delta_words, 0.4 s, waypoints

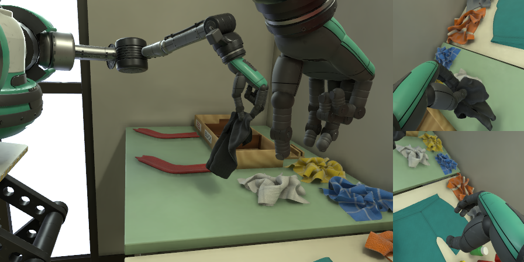R 122 99 339, -1 100 0, 78 0 63, 49, tips 15 15 125, 23 79 126, 6 79 126, -10 40 66, -22 39 59. L 121 158 743, -13 99 4, -94 -14 31, 0, tips 21 -45 122, 17 -59 126, 5 -49 122, -10 -43 56, -22 -42 51. Base. Camera 377, 1 26 97, 100 -4 0

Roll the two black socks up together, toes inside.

R left 1 near 1 tipaway 0t500500500m500500500r500500500l500499499 L left 11 down 1 away 3 tipaway 1 cw 8 tipright 3t499471483i503521491m500511493r500500500l500500500 B500500500
